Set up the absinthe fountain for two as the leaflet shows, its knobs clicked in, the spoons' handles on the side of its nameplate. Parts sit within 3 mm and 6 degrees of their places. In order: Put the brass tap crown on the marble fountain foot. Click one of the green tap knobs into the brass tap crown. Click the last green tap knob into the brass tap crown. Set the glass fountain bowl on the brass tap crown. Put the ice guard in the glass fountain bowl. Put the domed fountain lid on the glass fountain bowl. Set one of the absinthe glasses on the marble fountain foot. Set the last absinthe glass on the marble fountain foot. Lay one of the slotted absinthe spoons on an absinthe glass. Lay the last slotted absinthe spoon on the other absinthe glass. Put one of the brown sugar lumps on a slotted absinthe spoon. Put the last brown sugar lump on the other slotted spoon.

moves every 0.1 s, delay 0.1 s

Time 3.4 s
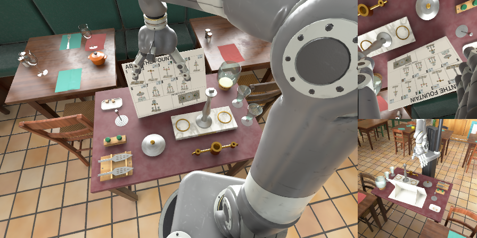C559 R483606364500600500401500517152t500408676i530590678m500590678r470590678e538520283

hold
B495500500
B482500500
B470500500
B467500500
B475500501
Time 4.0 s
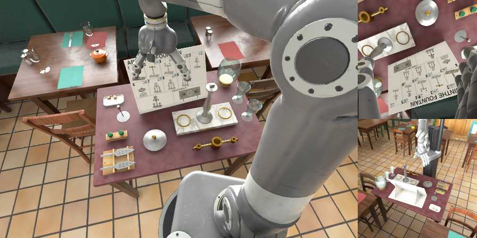C559 R483606364500600500401500517152t500408676i530590678m500590678r470590678e538520286

B489500500
hold
hold
hold
R501499498t500501500i500499500m500499500r500499500
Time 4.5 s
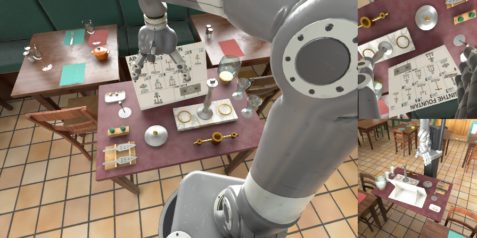C559 R483606364500600500401500517152t500408676i530590678m500590678r470590678e537520283

R507499498t500509500i500491500m500491500r500491500
R515501495500501500500t500512500i500488500m500488500r500488500
R523508491500503500500t500511499i500489499m500489499r500489499
R530518488500505500500t500508499i500490499m500490499r500490499
R536526487499507501500t500507500i500489500m500489500r500489500
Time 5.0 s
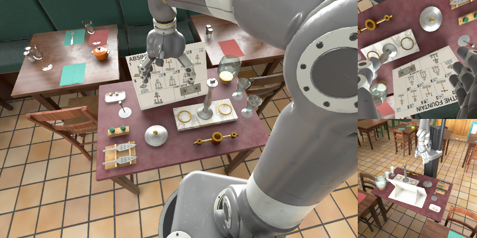C559 R491609361500600500402500520133t500420676i530577678m500577678r470577678e539518279

R538531486499509501500t500506500i500488500m500488500r500488500
R538534487500510500500t500507500i500488500m500488500r500488500
R537535488500511500500t500507499i500488500m500488500r500488500
R537536489500512500500t500508499i500488500m500488500r500488500
R536537489500512500500t500509499i500490500m500490500r500490500
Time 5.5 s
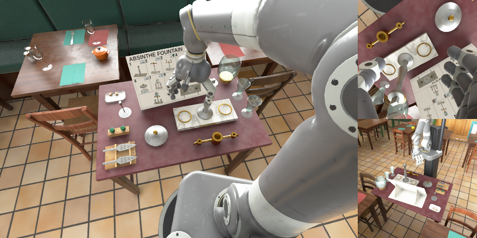C559 R512627355499600499408499538106t500430676i530559678m500559678r470559678e542517270

R535538488500513501500t500510500i500495500m500495500r500495500
R534539489500513501500t500510500i500497500m500497500r500497500
R533540489500512500500t500511500i500498500m500498500r500498500
R532540489500512500500t500502500i500497500m500497500r500497500
R531540488501511499500t500509500i500493500m500493500r500493500
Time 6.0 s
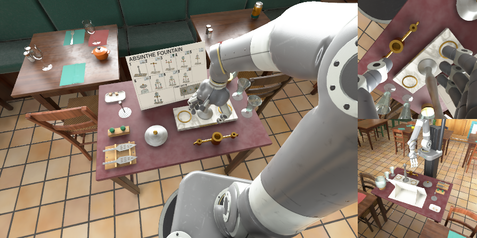C559 R529647349497600499418498558087t500442676i530552678m500552678r470552678e544517273

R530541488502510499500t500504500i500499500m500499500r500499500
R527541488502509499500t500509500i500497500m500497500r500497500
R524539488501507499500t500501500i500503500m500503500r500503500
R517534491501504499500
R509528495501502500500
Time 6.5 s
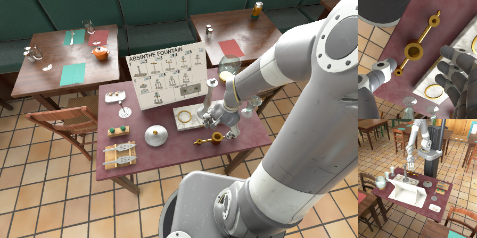C559 R546672342498600501431498572076t500449676i530548678m500548678r470548678e549520285

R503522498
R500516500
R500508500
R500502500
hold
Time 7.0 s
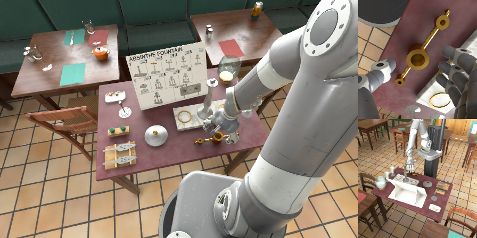C559 R548681342498600502432497573079t500448676i530550678m500550678r470550678e552524295

hold
hold
R501493501
R503486502
R510483508
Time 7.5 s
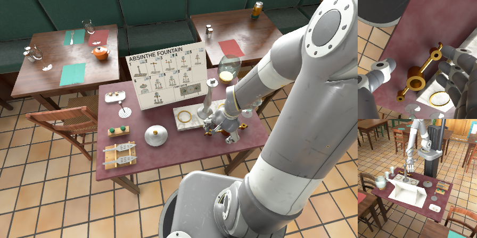C559 R548679342498600502432497573079t500448676i530550678m500550678r470550678e552524294

R517484514500499500500
R522491519
R523499519
R516508513
R507514506
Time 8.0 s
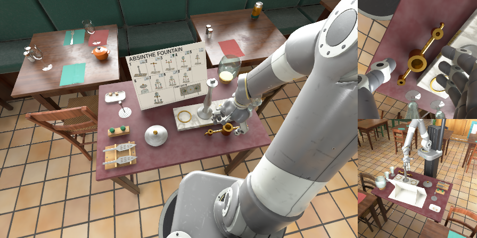C559 R558675350498600502431497573079t500448676i530550678m500550678r470550678e555523292

R501516502
R500514501
R500509500
hold
hold
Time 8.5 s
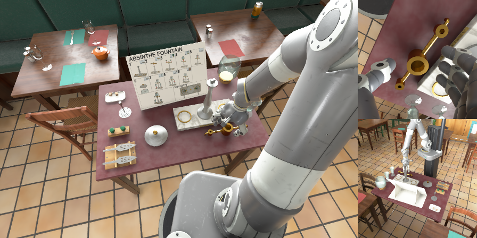C559 R559681351498600502431497573079t500448676i530550678m500550678r470550678e557527300

hold
R500492500
R500483500500502500500
R500475500500507500500
R502472501500511500500
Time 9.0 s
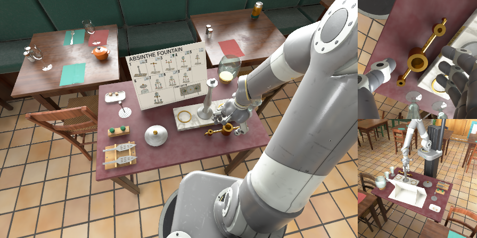C559 R559676351498600502433497574079t500448676i530550678m500550678r470550678e556525297

R504476503500515500500
R506483505499517500500
R507493506499518500500
R507503506500518500500
R504513504500517500500
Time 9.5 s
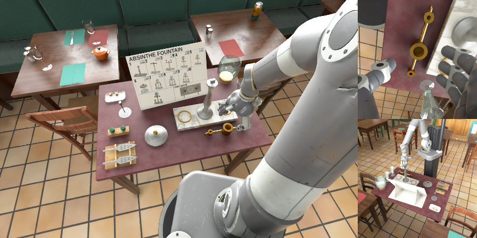C559 R561667354499600503459497591079t500448676i530550678m500550678r470550678e553522289

R502519503500515500500
R501522503500510500500
R500522501500505500500
R500519500
R500515500
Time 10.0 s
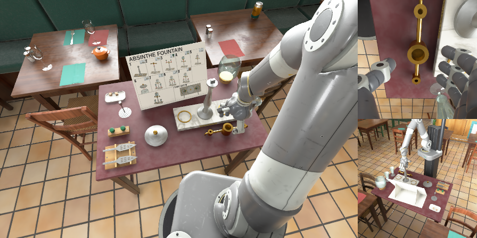C559 R562678355499600502479498598079t500448676i530550678m500550678r470550678e554526299

R500509500
hold
hold
hold
R500506500t500504500i500496500m500496500r500496500
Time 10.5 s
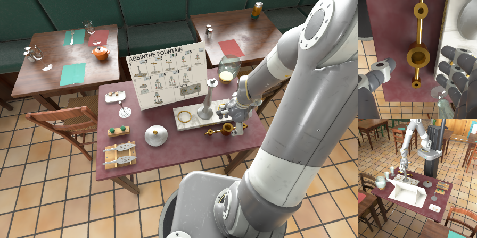C559 R562681355499600502478497598079t500448676i530550678m500550678r470550678e555528302

R500513501t500505500i500495500m500495500r500495500
R500519501501500499500t500505500i500495500m500495500r500495500
R500520501t500506500
R500516500500500500500t500502500
R501510500t500506500i500496500m500496500r500496500
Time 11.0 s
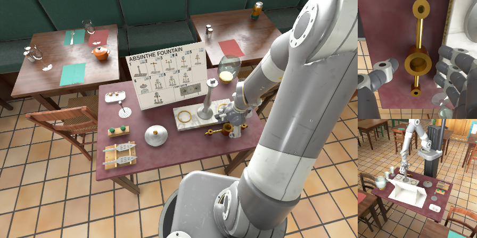C559 R562690355500600503478497598068t500454676i530545678m500545678r470545678e556532308

R500505500t500499500i500499500m500499500r500499500
Rt500499500
Ri500501500m500501500r500501500
hold
Rt500504500i500496500m500496500r500496500
Rt500505500i500495500m500495500r500495500
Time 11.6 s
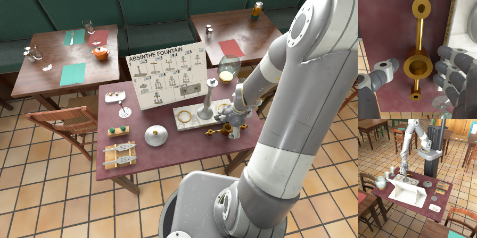C559 R562692355500600503478497598067t500454676i530544678m500544678r470544678e556534311

Rt500505500i500495500m500495500r500495500
Rt500505500i500495500m500495500r500495500
Rt500505500i500495500m500495500r500495500
Rt500505500i500495500m500495500r500495500
Rt500505500i500495500m500495500r500495500
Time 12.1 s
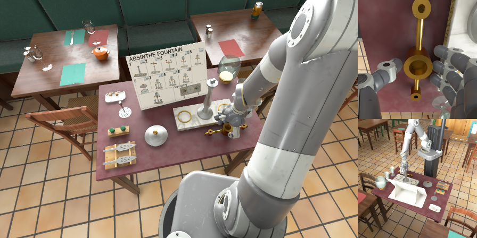C559 R562692355500600503478497598054t500460676i530537678m500537678r470537678e557534311

Rt500505500i500495500m500500499r500495500
Rt500505500i500495500m500501500r500495500
Rt500500499i500495500r500495500
Rt500499500i500495500r500495500
Ri500495500r500495500
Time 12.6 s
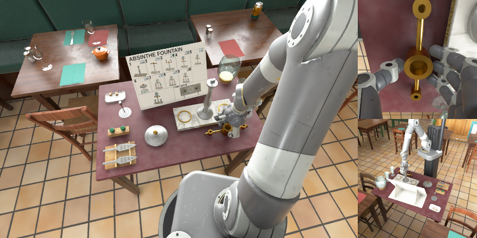C559 R562692355500600503478497598050t500464676i530529678m500538678r470529678e557534311

Ri500495500r500495500
Ri500495500r500495500
Ri500495500r500495500
Ri500495500r500495500
Ri500495500r500495500
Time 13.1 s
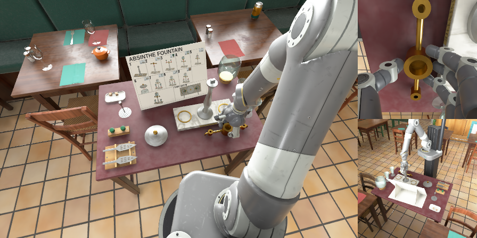C559 R562692355500600503478497598051t500463676i530522678m500538678r470522678e557534311

Ri500495500r500495500
Ri500495500r500500499
Rt500506499i500498499m500497499r500498499
Rt500516496i500494497m500492498r500493497
Rt500519495i500493497m500490498r500490497
R501498500i500493497
R501490500t500517495i500493498m500489498r500489497
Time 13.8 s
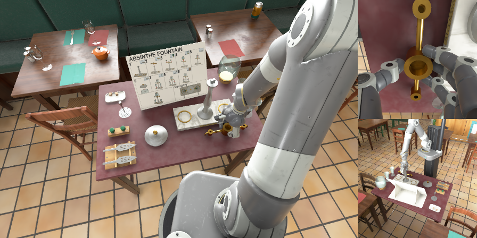C559 R562692355500600503478497598047t500466676i530517677m500536678r470519678e557534311

R500480500t500518495i500492498m500488498
R497469499t500521493i500492497m500487497r500488496
R494459497t500523492i500491497m500485497r500486495
R489452494t500524491i500491496
R484449492t500524492
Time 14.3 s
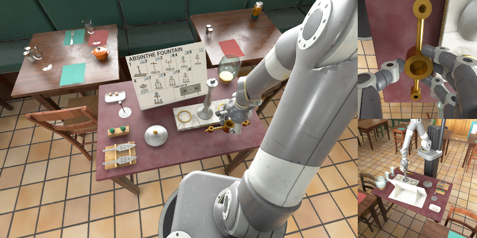C559 R561679355500600503478497598046t500467676i530515677m500536678r470518678e554527300

R482449493
R481448496
R481448500
R482448503
R482448507
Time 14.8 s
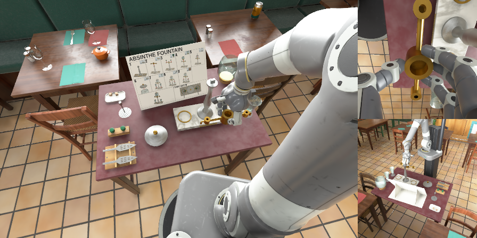C559 R552652352500600504478497598046t500467675i530515677m500536678r470518678e547517275

R482449511
R483451517
R483453523
R484457531
R486462536
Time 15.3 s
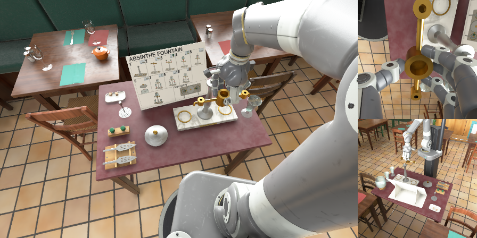C559 R542625359500600503478497598046t500467675i530515677m500536678r470518678e544516266

R487472540
R489482540i500492497m500484496
R493494531
R496503519501499500500
R498509508
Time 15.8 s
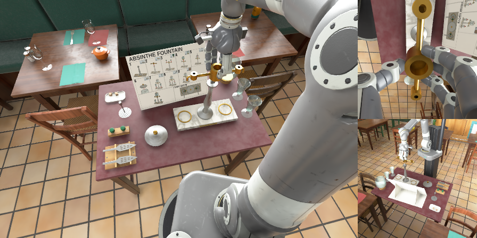C559 R535612378500600502478498598046t500467675i530515677m500536678r470518678e545519281

R499511501
R500507499
hold
hold
hold
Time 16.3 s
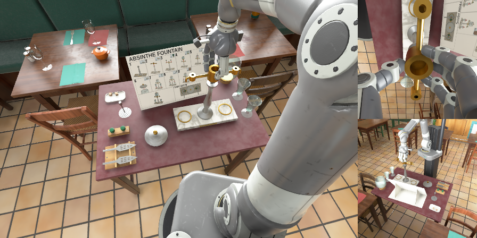C559 R535617381500600503478497597046t500467675i530515677m500536678r470518678e545520285

hold
R501499499
R501501499501500501500
R501501499
R501499499501500500500
R500499499
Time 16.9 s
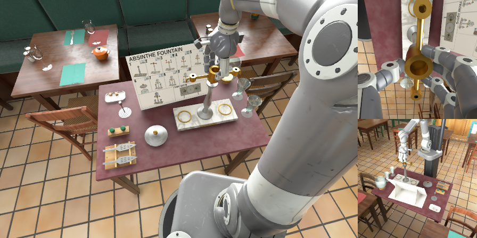C559 R535618381499600504478496597046t500467675i530515677m500536678r470518678e545520284

R500501499
R500502500
R500503500
R500503499
R500503499
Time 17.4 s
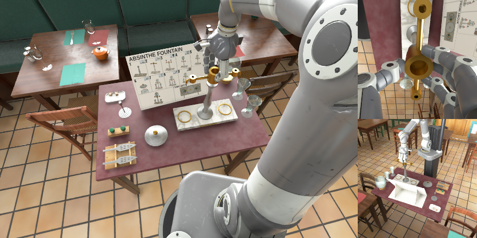C559 R535620381499600504477496597046t500467675i530515677m500536678r470518678e545520284

R500503500i500493498r500486494
R500503500
R500503499
R500503499
R500502500
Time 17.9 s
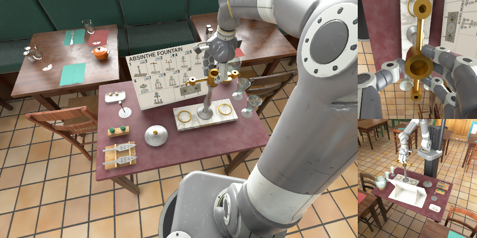C559 R535623380499600504477496597046t500467675i530515677m500536678r470517678e545520285

R500502500
R500501499
hold
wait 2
R500501500t500515496i500498500m500486497r500495499
Rt500501504i500526507m500503503r500517505
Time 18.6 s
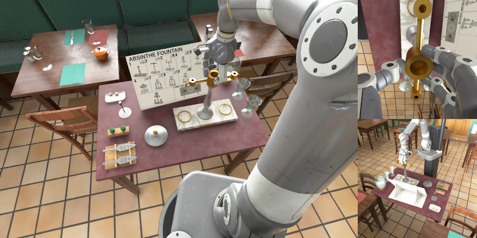C559 R535624381499600505478495597046t500467675i530515677m500536678r470517678e545520285

Rt500472508i500558505m500529505r500567502
Rt500451503i500588491m500542502r500597485
Rt500448498i500582476m500543498r500579479
Rt500464494i500546481r500546477
Rt500480494i500519488m500515496r500521485
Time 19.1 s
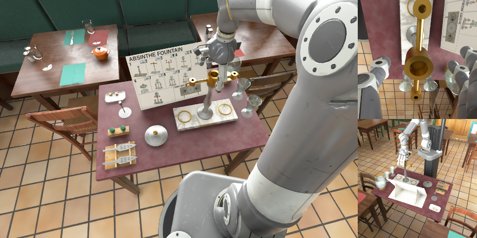C559 R535625381499600504478495597123t500428682i530598675m500575682r470604672e545520286

Rt500493497i500511491
Rt500495498i500510492m500504498
R501495499t500504498m500494499
R501487499t500509499m500489500
R500479499t500511499m500489500
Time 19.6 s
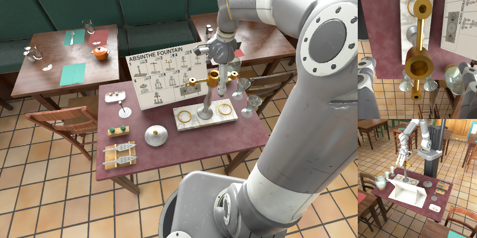C559 R535624380499600504477495597152t500411677i530624657m500588678r470624657e545520285

R500474499t500510499m500489499
R500474499t500508500m500489500
R499478499t500506500m500489500
R492485497t500506500m500488500
R480494495t500506500m500489500
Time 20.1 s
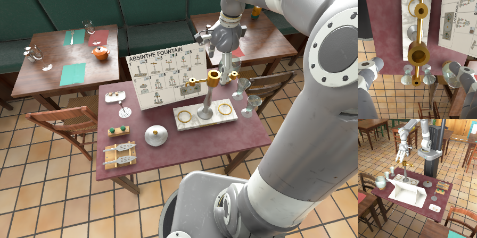C559 R535611380499600505478495597120t500426676i530625657m500569678r470625657e545519281

R468502493500499500500t500507500m500489500
R459509491500498500500t500508500m500488500
R454514489t500509500m500488500
R452517489499499500500t500509500m500488500
R452517489499498500500t500509500m500488500
